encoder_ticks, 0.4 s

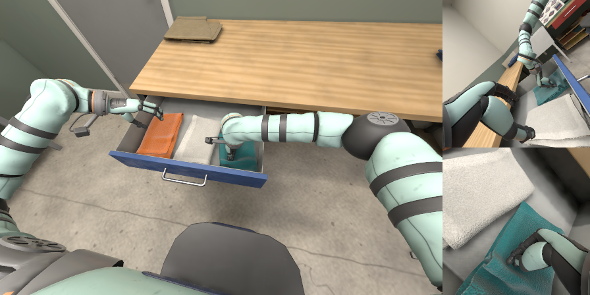R joints 92 21 -89 86 94 -85 113, 455 60 686, -49 1 -87, 87 0 -49, 0, tips 11 46 100, 17 35 102, 3 41 103. L joints 10 70 14 113 134 -74 -27, 454 312 871, 15 -30 -94, -42 84 -34, 53, tips 13 -6 105, 18 -72 105, 4 -72 105. Torso joints 142. Base. Head 12 46. Camera 205 18 1231, 47 14 -87, 19 -98 -5
3091,2287,1031,3021,3121,1084,3338,0,11,46,100,17,35,102,3,41,103,2163,2848,2205,3338,3575,1206,1744,53,13,-6,105,18,-72,105,4,-72,105,142,0,0,2048,2179,2569

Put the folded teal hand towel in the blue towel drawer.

3098,2295,1022,3077,3119,1074,3391,0,18,71,82,15,17,91,5,31,98,2163,2848,2206,3338,3575,1206,1745,53,13,-6,105,18,-72,105,4,-72,105,142,0,0,2048,2178,2569
